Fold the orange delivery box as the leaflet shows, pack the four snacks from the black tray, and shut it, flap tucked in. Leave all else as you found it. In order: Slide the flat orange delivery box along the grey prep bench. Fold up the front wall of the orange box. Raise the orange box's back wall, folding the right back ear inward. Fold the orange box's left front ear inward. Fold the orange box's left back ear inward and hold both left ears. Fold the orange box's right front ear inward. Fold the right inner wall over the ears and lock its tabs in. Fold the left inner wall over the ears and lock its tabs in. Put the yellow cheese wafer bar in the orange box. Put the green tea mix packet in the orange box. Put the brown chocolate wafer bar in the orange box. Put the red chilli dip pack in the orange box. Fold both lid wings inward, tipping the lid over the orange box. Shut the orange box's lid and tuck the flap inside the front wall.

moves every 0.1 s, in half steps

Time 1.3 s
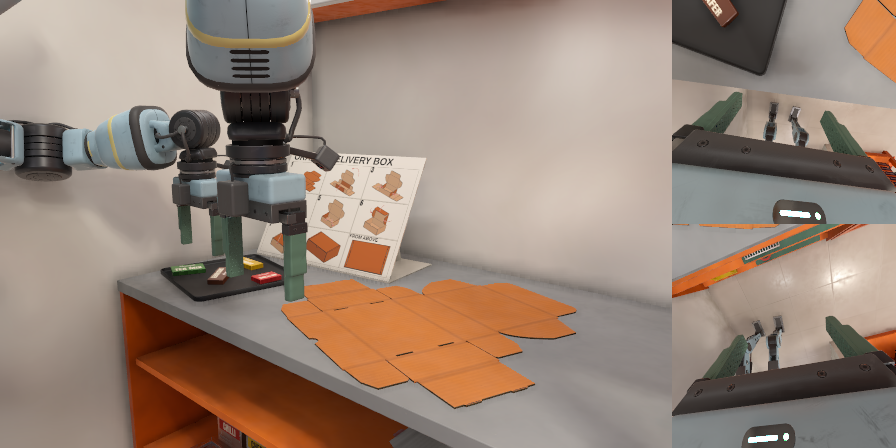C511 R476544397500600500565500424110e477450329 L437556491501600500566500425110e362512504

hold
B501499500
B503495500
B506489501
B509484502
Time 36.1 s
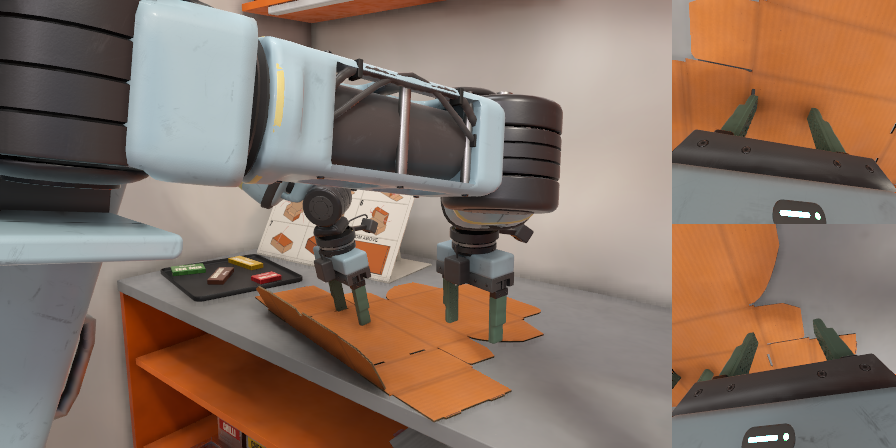C511 R552578439504600506550503414078e534505363 L507584478520597512549500413071e429494479

hold
R501502502
hold
R501504502
R501516502
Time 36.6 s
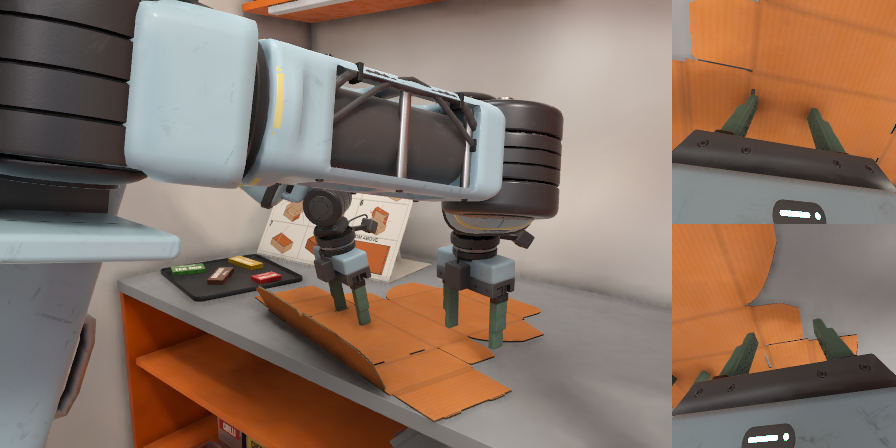C511 R551580438503600506550504414078e534506363 L507584478520597511549500413071e429494479

R499528503501498502500
R498532504
R496528505
R495522508
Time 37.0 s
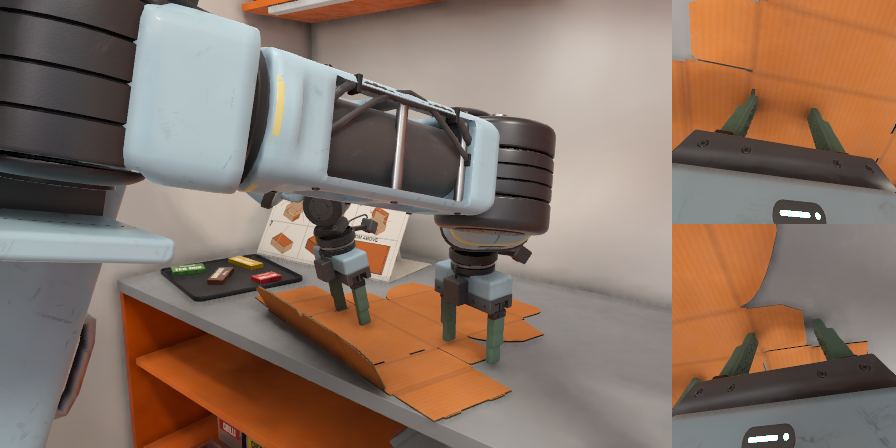C511 R550586438502600506551504414078e532509363 L507584478520597511549500413071e429494479

R496516512
R493508516
R490506518
R492506514
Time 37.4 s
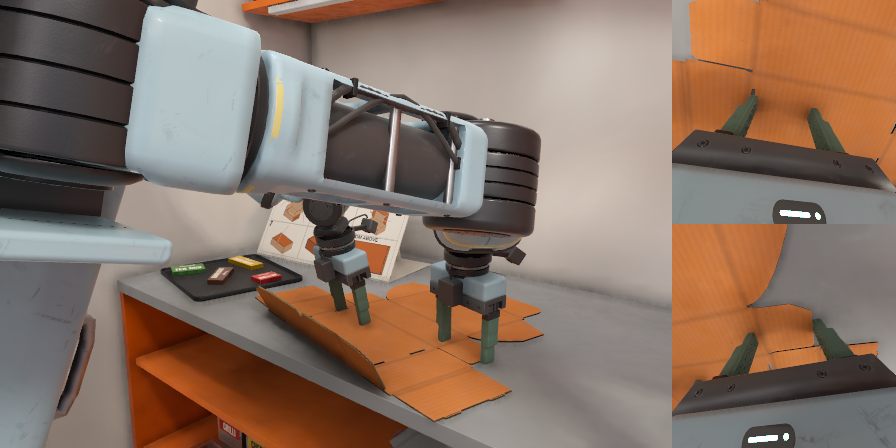C511 R549587440502600506551504414078e530510366 L507584478520597512549500413071e429494479

hold
hold
R497496507
R497486507
R496476509
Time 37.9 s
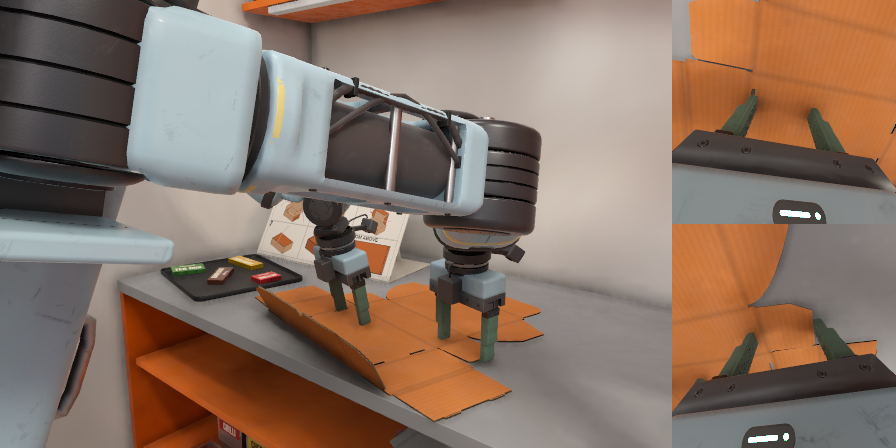C511 R549585440502600506551504414079e531510366 L507584478520597511549500413071e429494479

R496472512
R493472516e502478503
R492474517e499478506
R494474513
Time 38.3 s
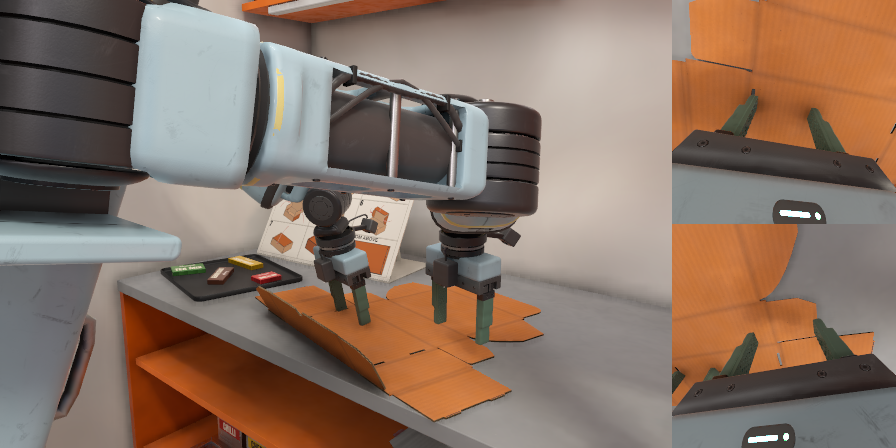C511 R548580443502600506551504414078e531506367 L507584478520597511549500413071e429494479

R496476512
R508494490
R521512470501500502500
R521540470505500504500
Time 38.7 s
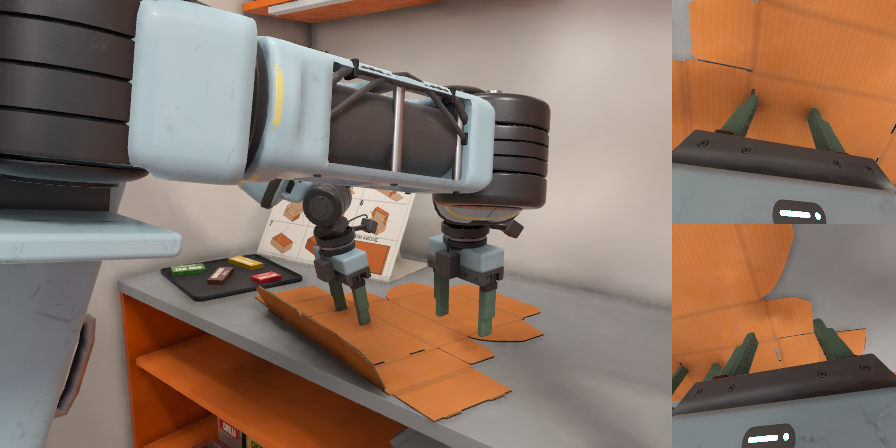C511 R549577441502600507551505414078e533505364 L507584478520597511549500413071e429494479

R510556486511500507500
R497538507515500509500
R489506521518498510497
R491482520523498509500
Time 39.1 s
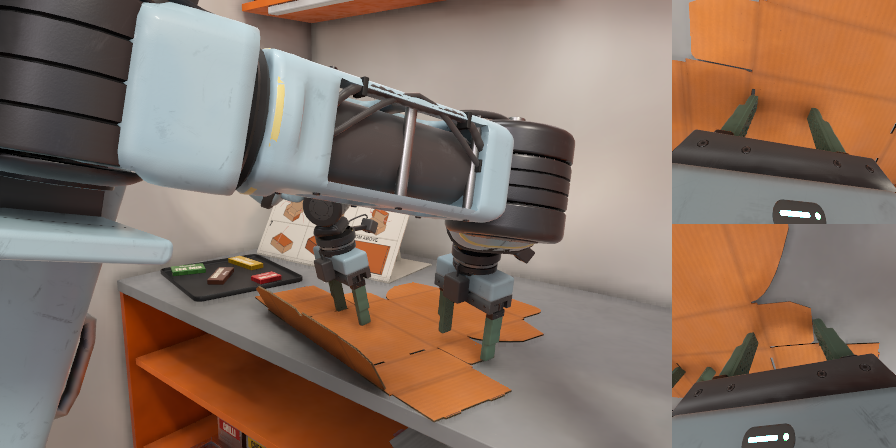C511 R549583441496598518551517416075e535510359 L507584478520597511549500413071e429494479

R495476510524498508497
R497470507523498507500e523492457
R495472510518498503497
R499480517503500493500
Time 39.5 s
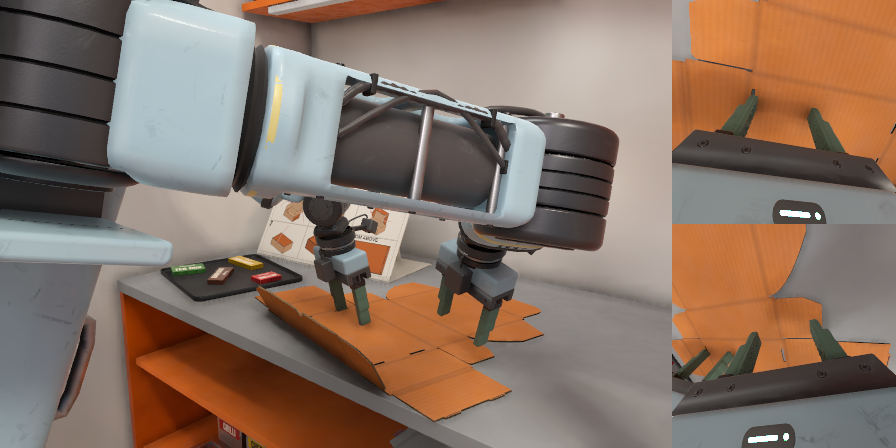C511 R548577442492594534551533421069e539509351 L507584478520597511549500413071e429494479

R504492521487502487497
R508502523478504483500
R508508523474506481497
R508508523471506480500
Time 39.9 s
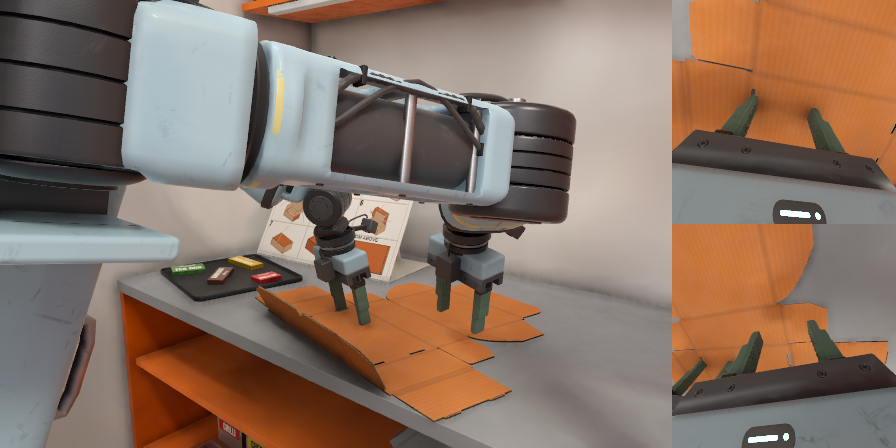C511 R549576447503598520552516416063e534506362 L507584478520597512549500413071e429494479

R508508521472504482497
R504506514482502490500
R503502505493500497497
hold
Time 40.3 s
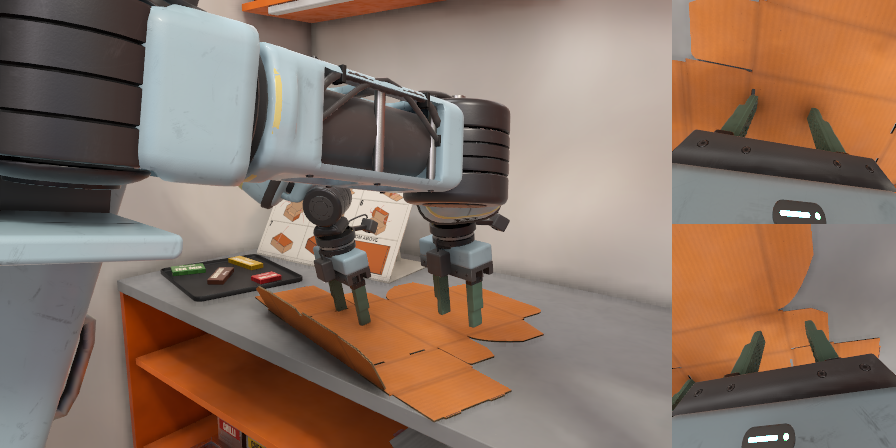C511 R549577449511599507551500414057e527505373 L507584478520597511549500413071e429494479

R503502501500500500497
hold
R502504503500500500497
hold
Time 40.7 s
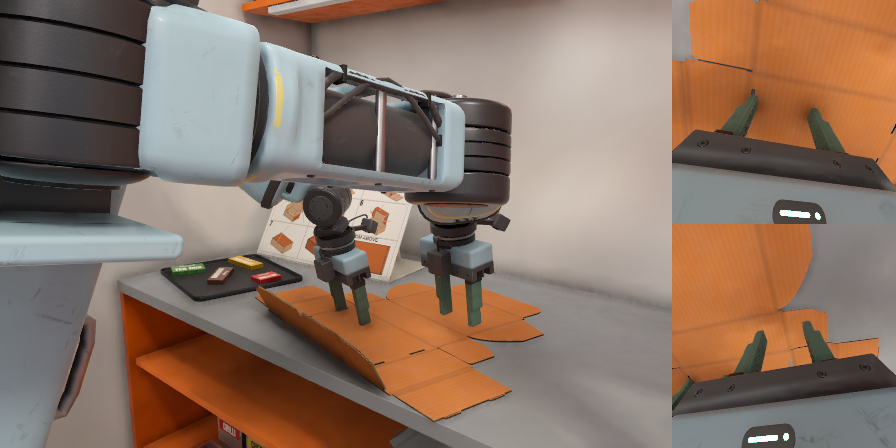C511 R549577449512599507551500414051e527505373 L507584478520597511549500413071e429494479

R499502503500500500497
hold
R501502502500500500497
hold
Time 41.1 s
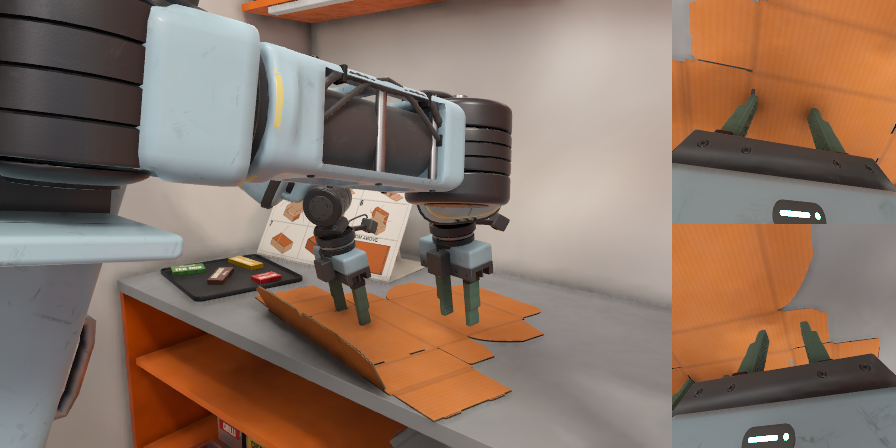C511 R549577449512599507551500414045e527505373 L507584478520597511549500413071e429494479

R503504501500500500497
hold
R502502503500500500497
hold
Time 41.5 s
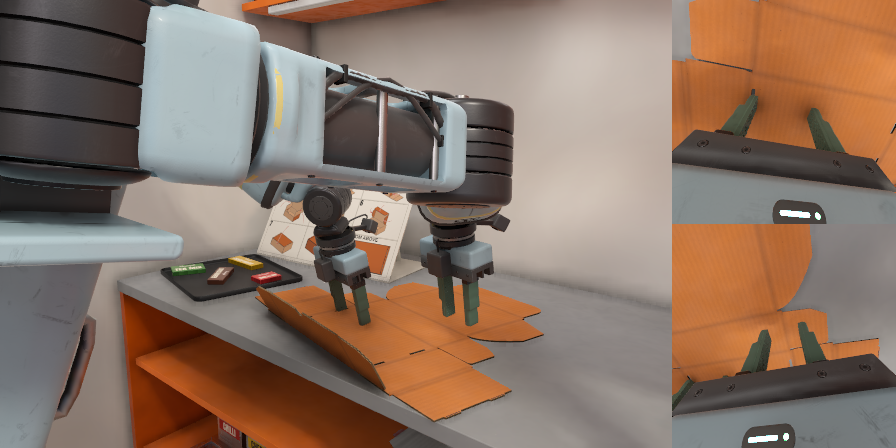C511 R549577449512599507551500414039e527505373 L507584478520597511549500413071e429494479

R502502503498500501497
R501502502
R501504502500500500497
hold
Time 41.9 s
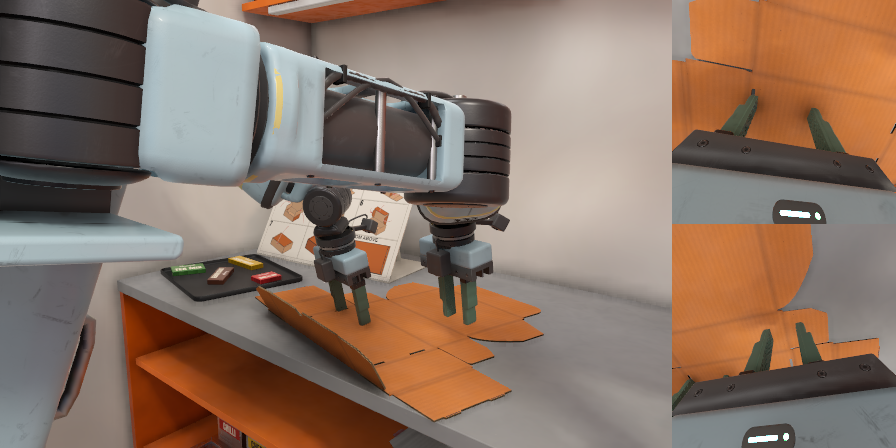C511 R549577449512599507551500414033e527505373 L507584478520597511549500413071e429494479

R501502502500500500497
hold
R501502502500500500497
hold
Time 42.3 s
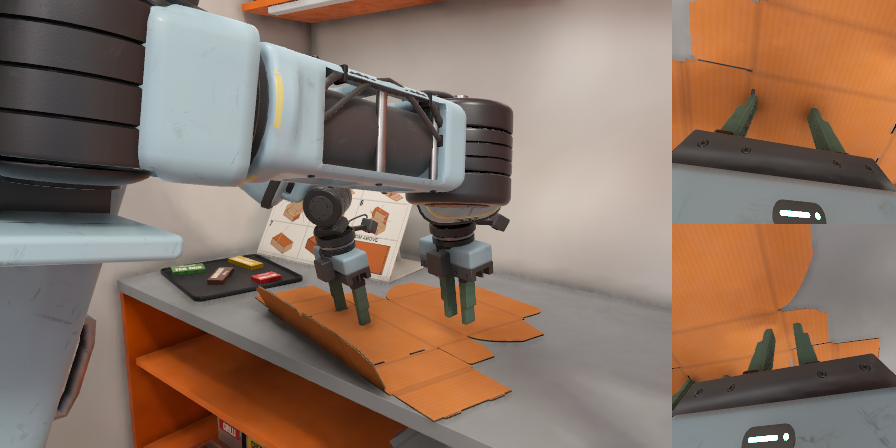C511 R549577449512599507551500414027e527505373 L507584478520597511549500413071e429494479

R502502503498500501497
hold
R501504502500500500497
hold
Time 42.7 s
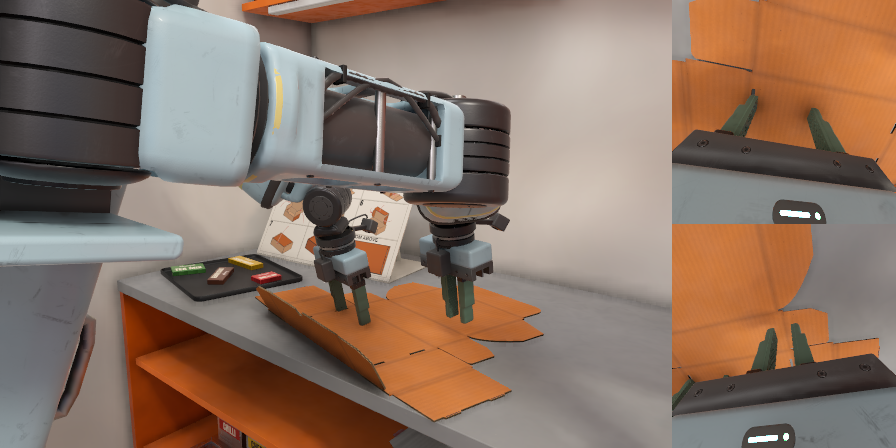C511 R549577449512599507551500414021e527505373 L507584478520597511549500413071e429494479

R501502502500500500497
hold
R502502503500500500497
hold
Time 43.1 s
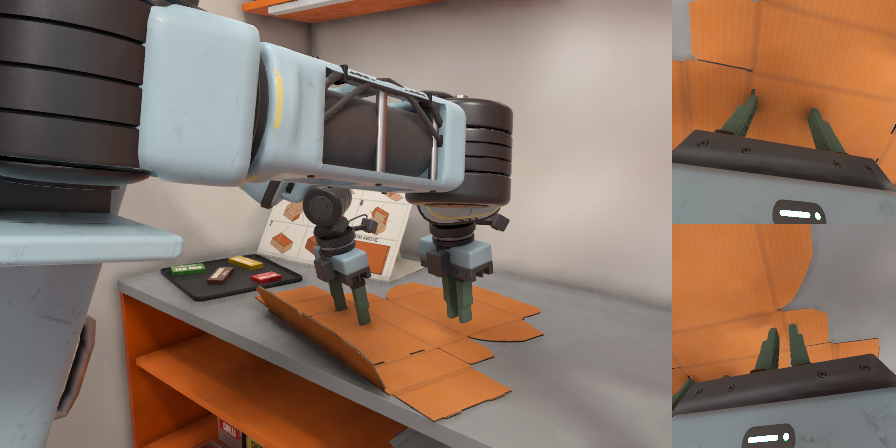C511 R549577449512599507551500414015e527505373 L507584478520597511549500413071e429494479

R501504502500500500497
R501502502
R501502502498500501497
hold
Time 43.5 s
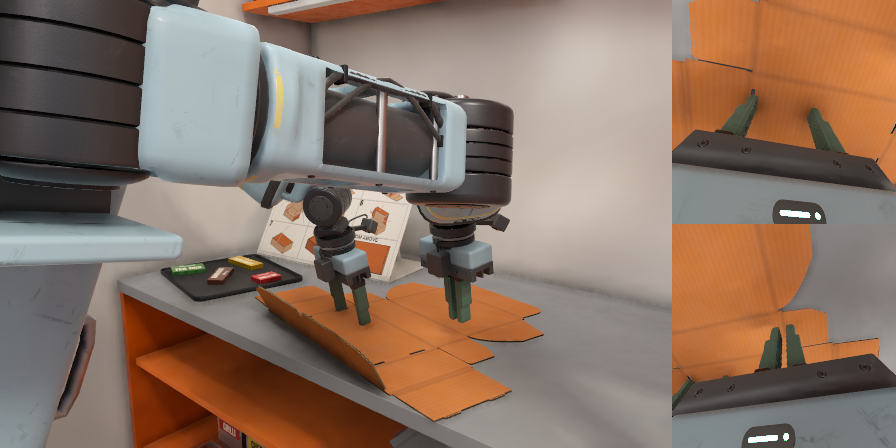C511 R549577449512599507551500414008e527505373 L507584478520597511549500413071e429494479

R502502503500500500497
hold
hold
hold
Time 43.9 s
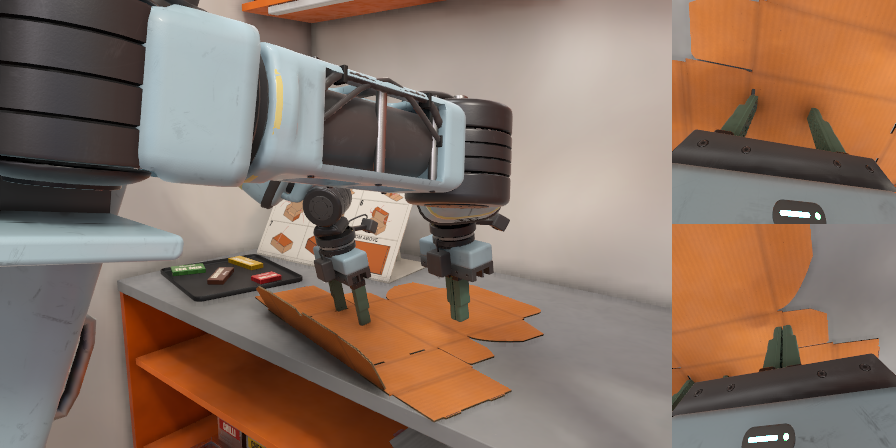C511 R549577449512599507551500414001e527505373 L507584478520597511549500413071e429494479

R502506489499500503520
R504510476500500507540
R506512472498500508536
R506512472498500508540
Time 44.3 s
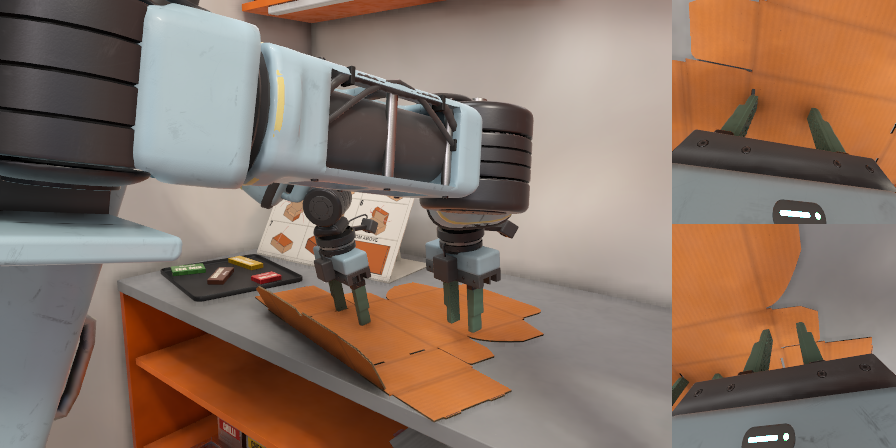C511 R550579444508599507551502414042e530506369 L507584478520597511549500413071e429494479

R506512472500500507528e518498472
R506512472500500507529
R503520479499500506500
R500532486499500506500
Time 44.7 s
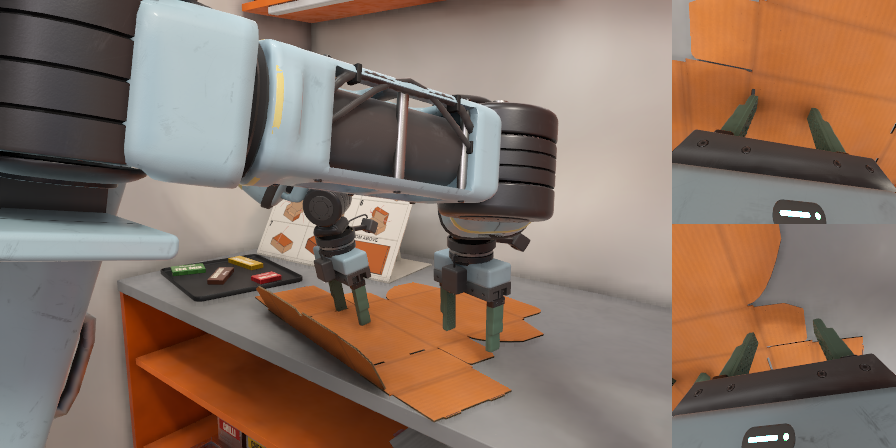C511 R551582438503600506551504414078e533506363 L507584478520597511549500413071e429494479

R499534498
R497532507
R494522513
R495508515
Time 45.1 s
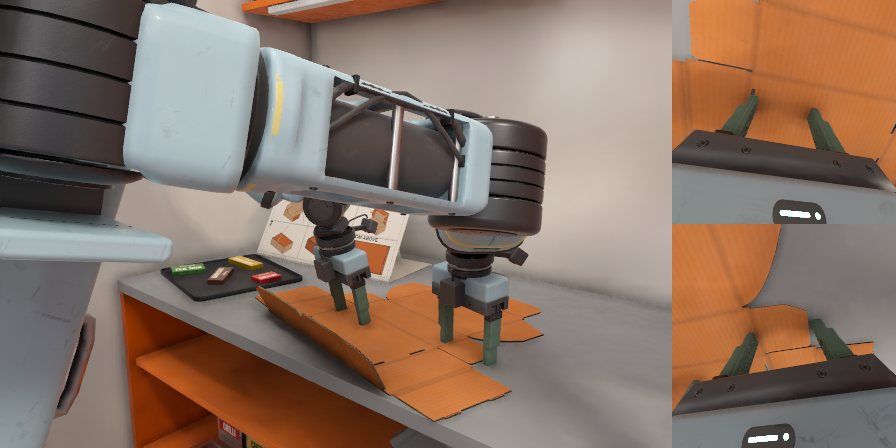C511 R550587439503600506551504414078e531510365 L507584478520597512549500413071e429494479

R493506519
R493506519
R494506513
hold
hold
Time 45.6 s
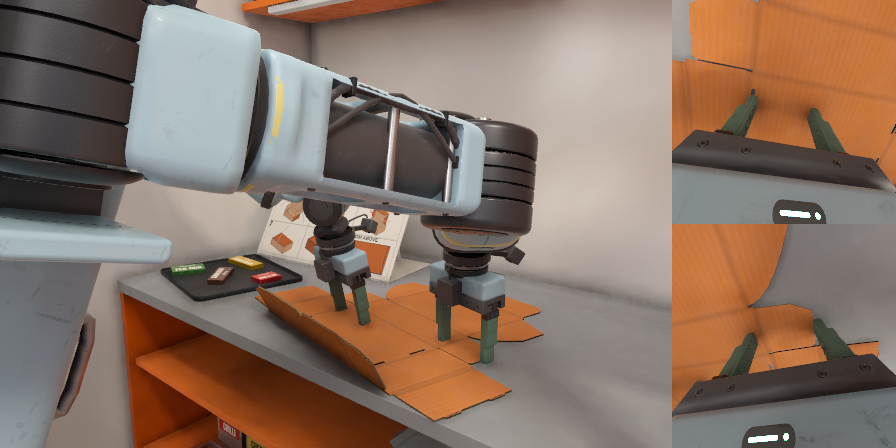C511 R549587440503600506551504414079e530510367 L507584478520597512549500413071e429494479

R494498513
R492490514501498502500
R491482515
R491480515
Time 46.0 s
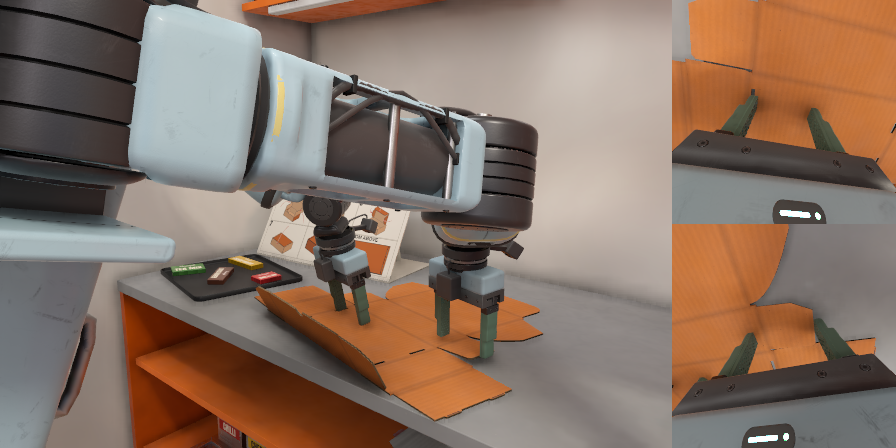C511 R549584441503600505551503414080e530509367 L507584478520597512549500413071e429494479

R492486514
hold
hold
hold
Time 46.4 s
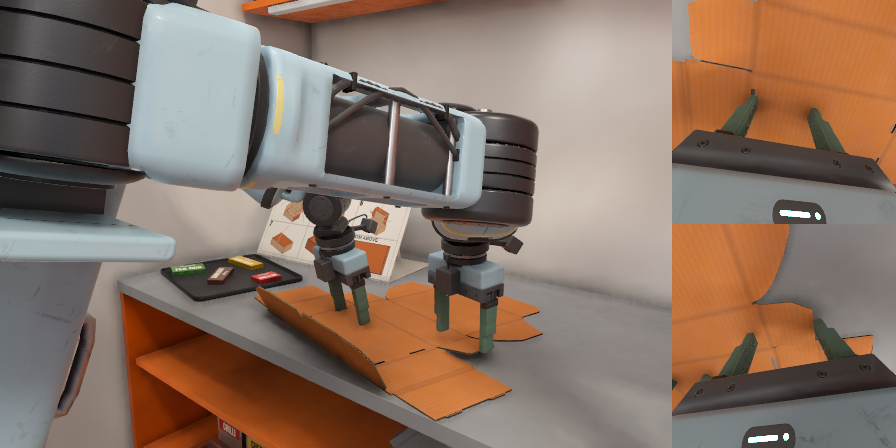C511 R549583441503600505551503414080e530508367 L507584478520597512549500413071e429494479

R491490515
R488478519
R486474523
R483476525
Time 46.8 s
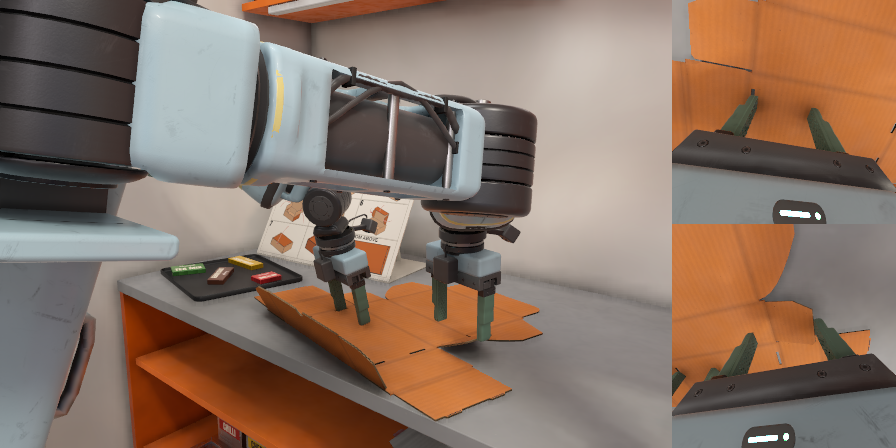C511 R548578443503600505551503414080e530506368 L507584478520597512549500413071e429494479

R482478528
R482484528
R486494523
hold
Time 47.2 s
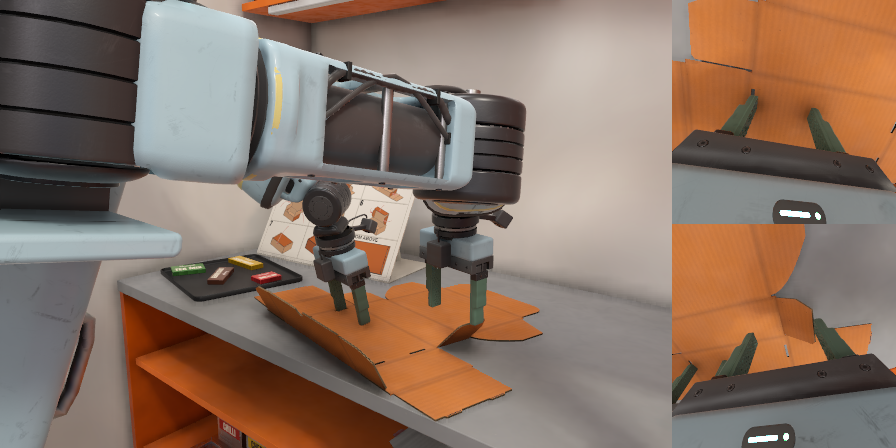C511 R546574446503600505551502414080e529504371 L507584478520597512549500413071e429494479

hold
hold
R503508493e514496481
R512510478
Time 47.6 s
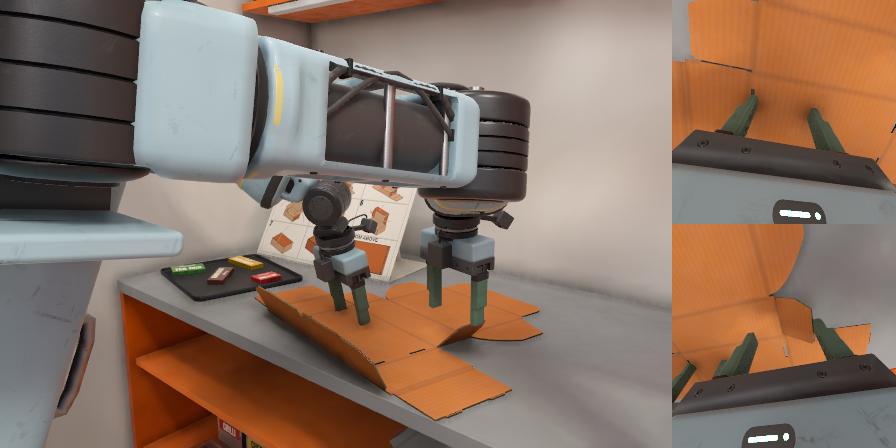C511 R547574445502600505552503415078e529503370 L507584478520597512549500413071e429494479

R520522468
R523532469
R517546478508500505500
R508550490511500507500
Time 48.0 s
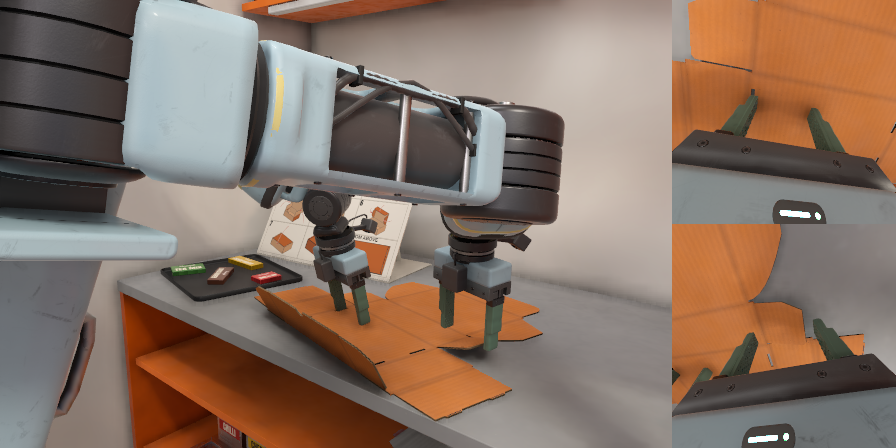C511 R550582439500600510551508415078e534507362 L507584478520597512549500413071e429494479

R505534497
hold
hold
hold
R495500515508498505500
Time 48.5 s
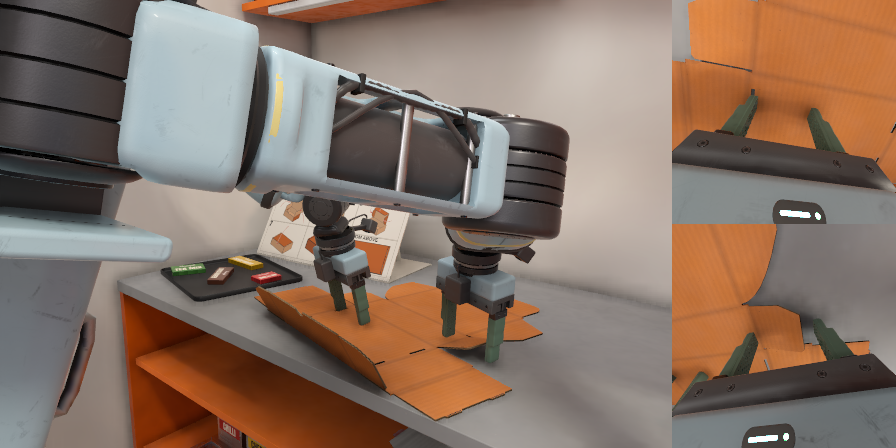C511 R550584438499599512551510415078e534509361 L507584478520597512549500413071e429494479

R489496528515496509497
R492486524521498511500
R496476512523498509500
R496468509524498508497e524492456
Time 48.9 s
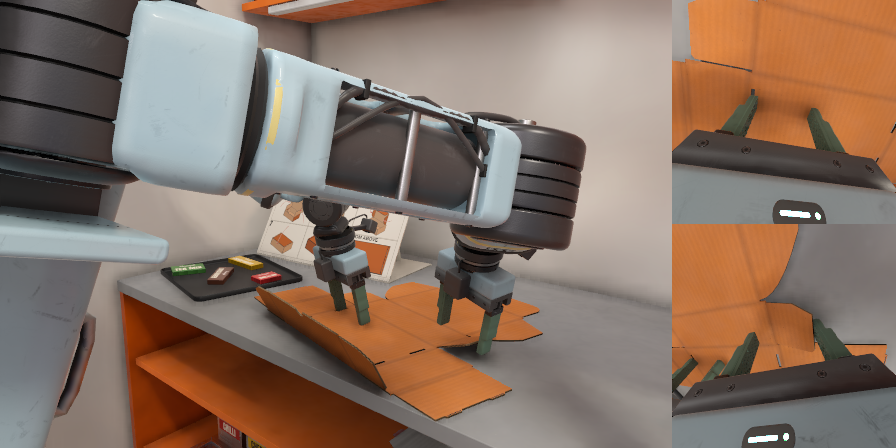C511 R549581442493596526552526418075e536511356 L507584478520597512549500413071e429494479

R496470509521498503500
R499482517506500494497
R504492521489502486500
R504502526478504483497
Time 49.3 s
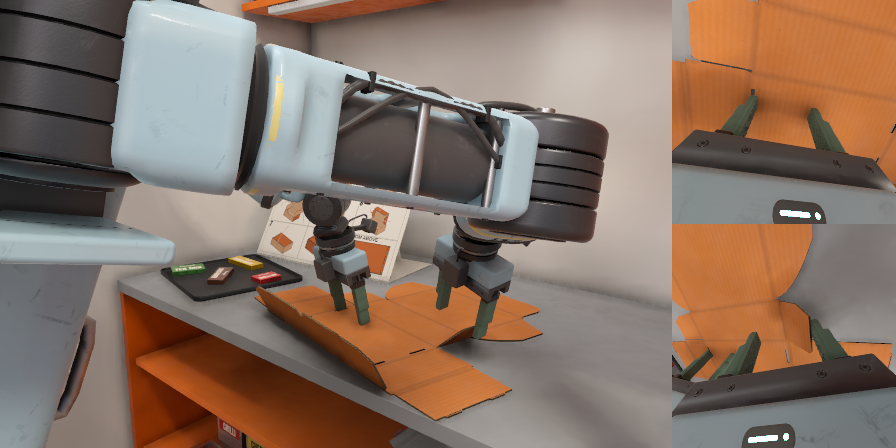C511 R548576444495595532552530420070e537508355 L507584478520597512549500413071e429494479

R509506525472504482500
R508510523469504481497
R508510523472504482500
R504508514483504487497
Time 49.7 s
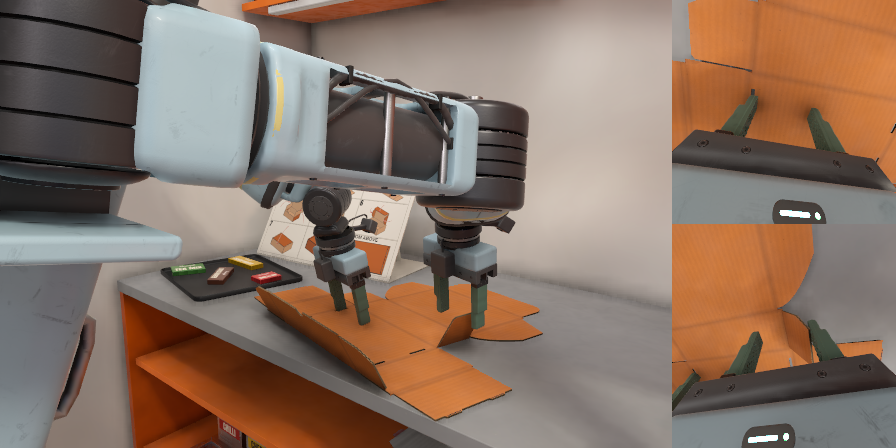C511 R549577450509599510552504415064e528505372 L507584478520597512549500413071e429494479

R503504505
R504502502499500498497
hold
R501502502500500500497
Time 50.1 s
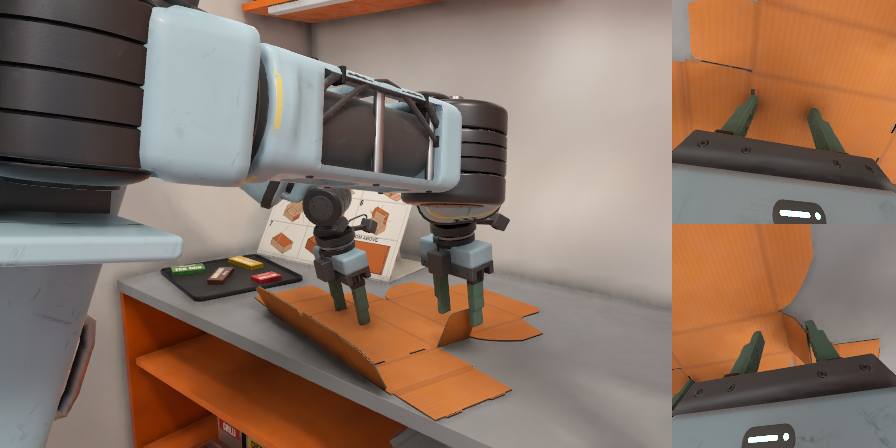C511 R550577450512599507552500414059e526505374 L507584478520597512549500413071e429494479

hold
R501504502498500501497
hold
R502504503500500500497
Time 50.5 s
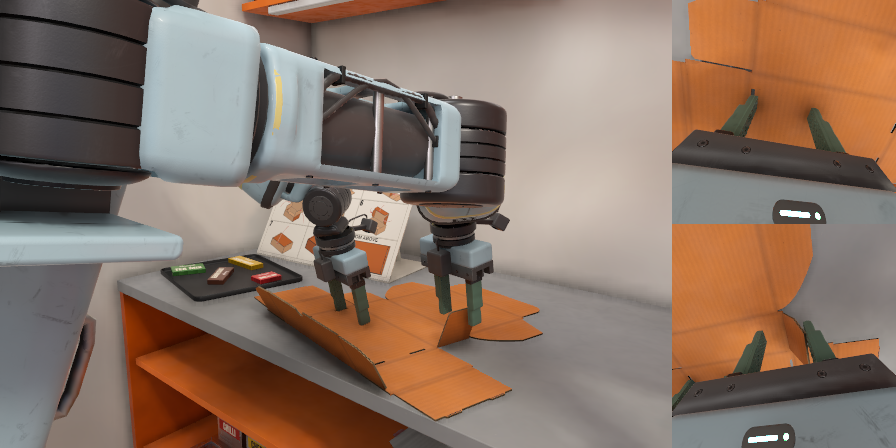C511 R550577450512599507552500414053e526505374 L507584478520597512549500413071e429494479

hold
R501504502500500500497
hold
R501502502498500501497
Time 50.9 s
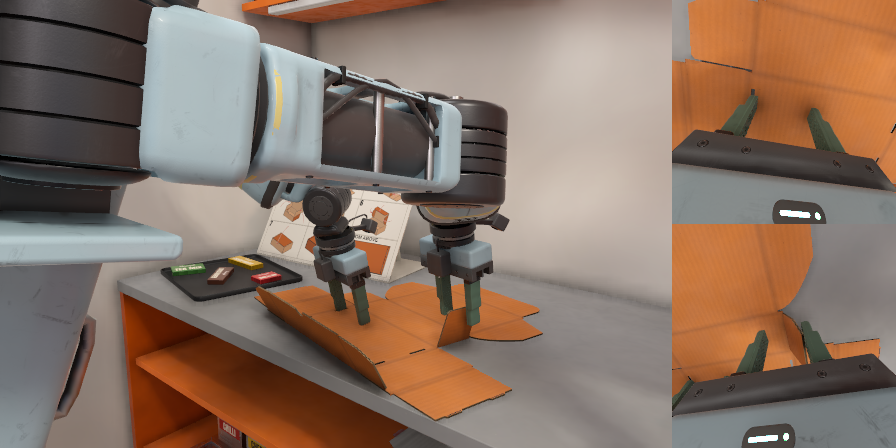C511 R550577450512599507552500414047e526505374 L507584478520597512549500413071e429494479

hold
R502502503501500502497
hold
R501502502500500500497
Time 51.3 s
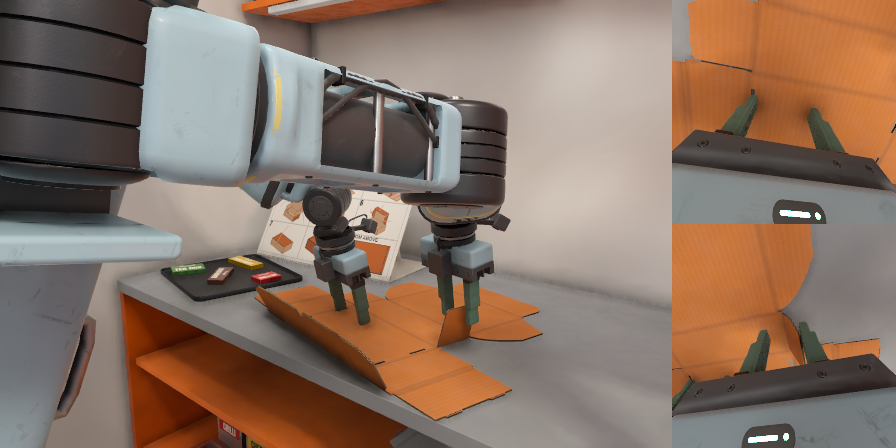C511 R550577450511599507552501414042e526505374 L507584478520597512549500413071e429494479

hold
R502504503500500500497
hold
R501502502500500500497
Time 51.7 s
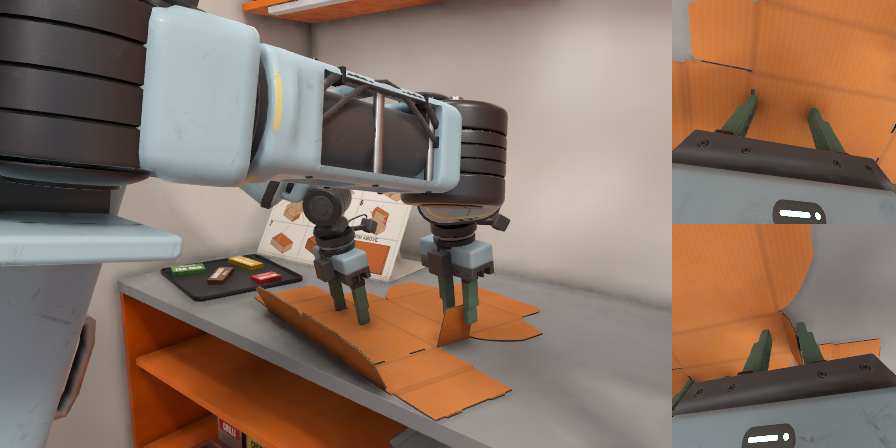C511 R550577450511599508552501414036e526505374 L507584478520597512549500413071e429494479

R501502502
R501502502498500501497
hold
R502502503500500500497
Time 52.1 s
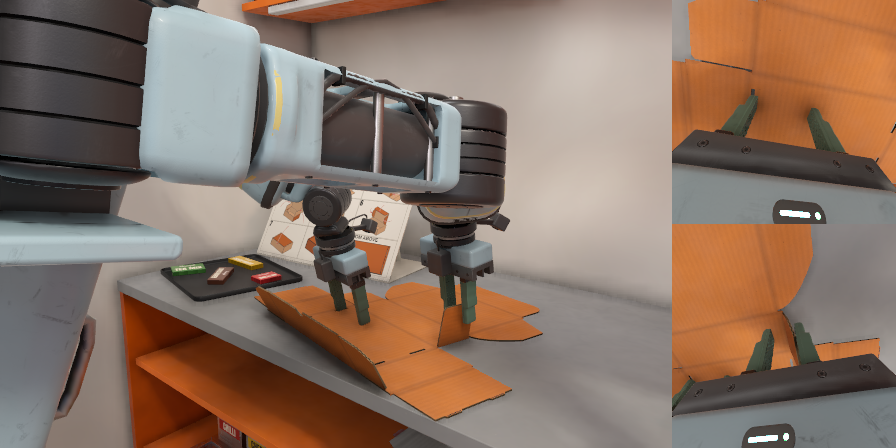C511 R549577450511599507552500414030e526505374 L507584478520597512549500413071e429494479

hold
R503504501500500500497
hold
R501504502500500500497
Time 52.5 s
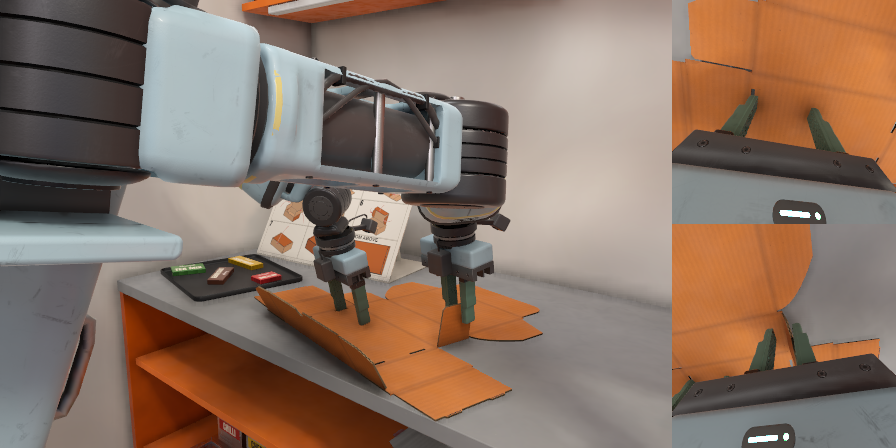C511 R550577450511599507552501414025e526505374 L507584478520597512549500413071e429494479

hold
R502502503498500501497
hold
R501502502500500500497
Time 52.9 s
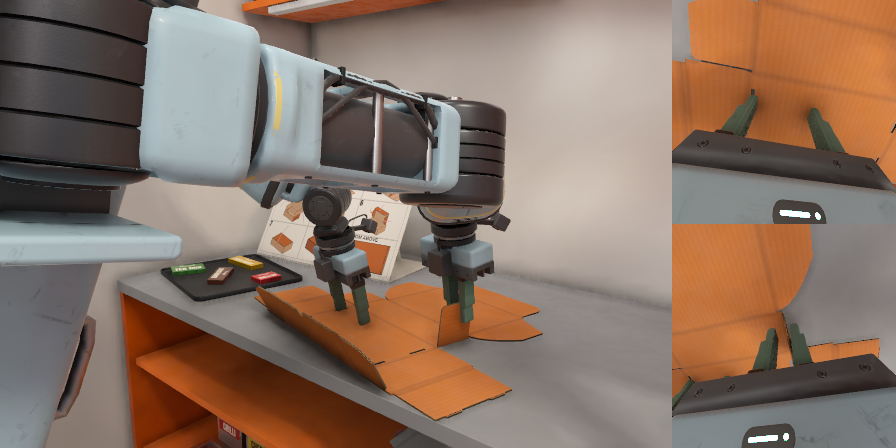C511 R550577450511599507551500414019e526505374 L507584478520597512549500413071e429494479

hold
R502502503500500500497
R502502503
R501502502500500500497
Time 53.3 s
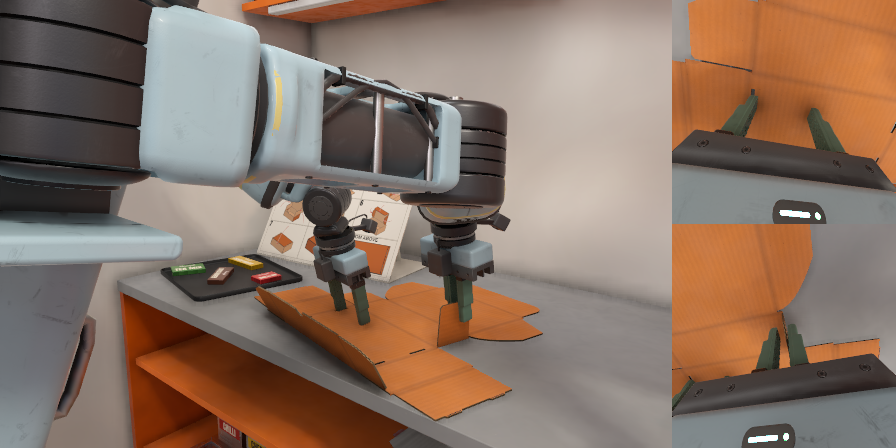C511 R550577450511599507551500414013e526505374 L507584478520597512549500413071e429494479

hold
R502504503500500500497
hold
R501502502498500501497
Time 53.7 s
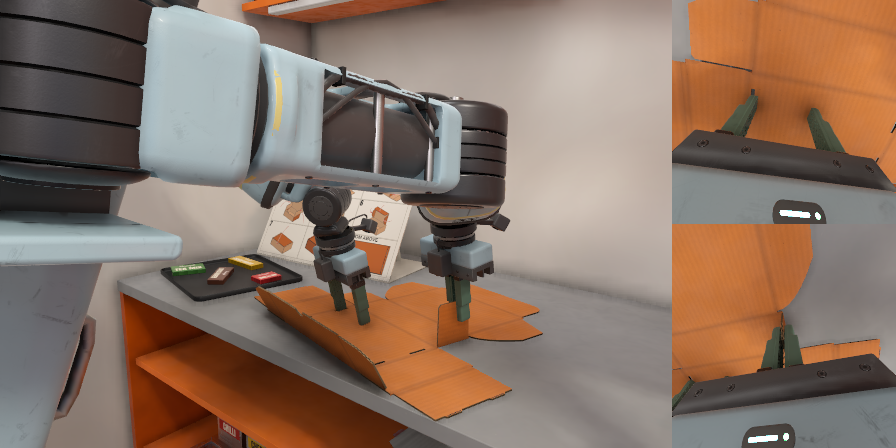C511 R550577450512599508551501414004e526505374 L507584478520597512549500413071e429494479

R501502502
R501502502500498500500
hold
hold
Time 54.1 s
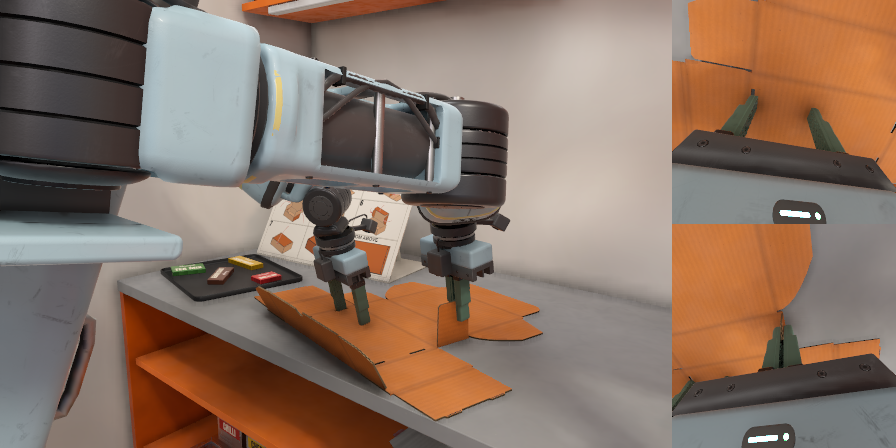C511 R550577450512599508551500414002e526505374 L507584478520597512549500413071e429494479

R486490492495498508506
R468480483491498513500
R455476477489498516500e512480485
R452484473491498515500
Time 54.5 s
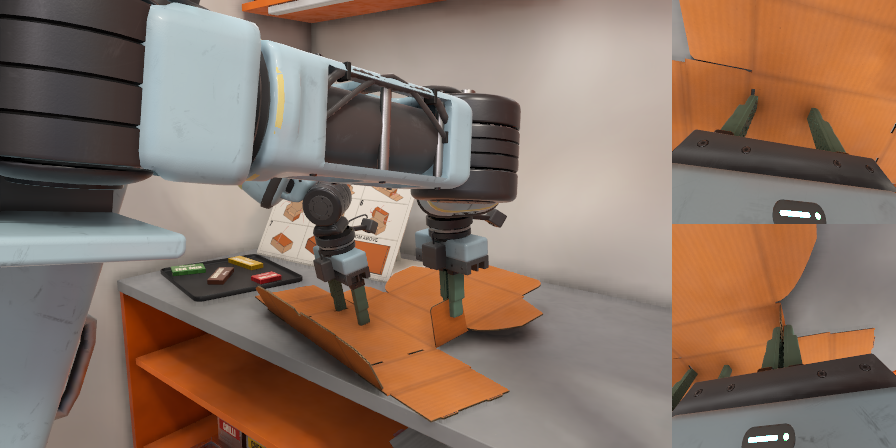C511 R545574447506600504551500414004e528503371 L507584478520597511548500412071e428494479

R450492473492498514500
R448502474
R447510476495496508506 L498528501500496500500
R449520475495496508500
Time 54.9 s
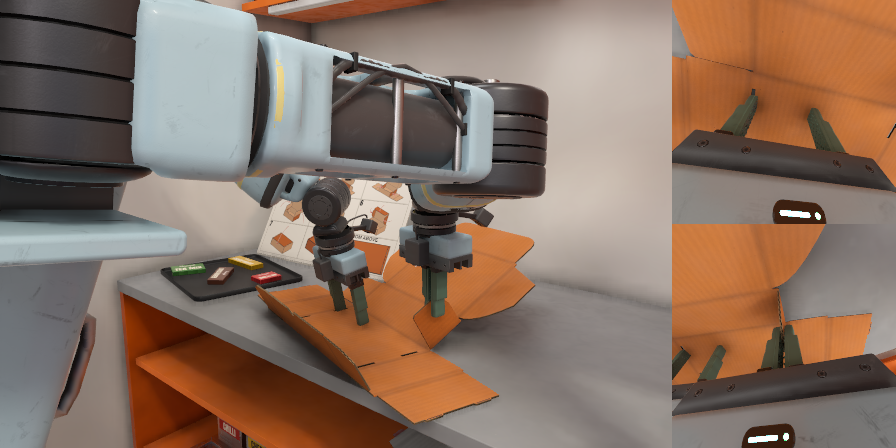C511 R536572441502600502551500414005e532502366 L506584478520597511547500412071e428494479

R466522484
hold
hold
hold
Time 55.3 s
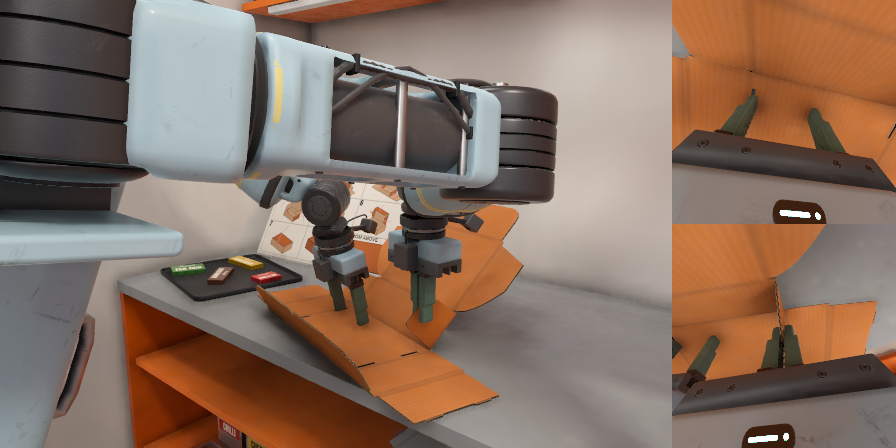C511 R532573439500600501551501414004e533503364 L506584478520597511547500412071e428494479

hold
R496514500497498502506
hold
hold
R497508502499506503490
